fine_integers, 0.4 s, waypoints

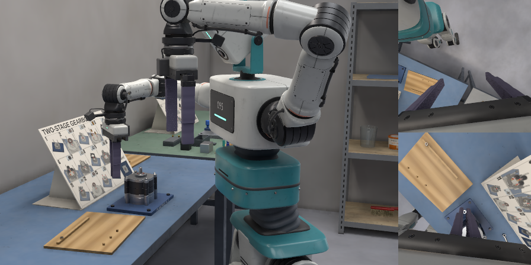R 406 -289 981, 1 0 -100, 17 -99 0, 9. L 337 284 1225, 0 0 -100, 0 100 0, 128. Base. Camera 610 1371 1450, -27 -94 -20, -96 28 0
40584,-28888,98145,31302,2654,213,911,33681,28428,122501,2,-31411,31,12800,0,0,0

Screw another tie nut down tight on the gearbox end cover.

36542,-33460,98474,30938,5378,15,19,33674,28428,122507,2,-31419,5,12800,-3,4,-2
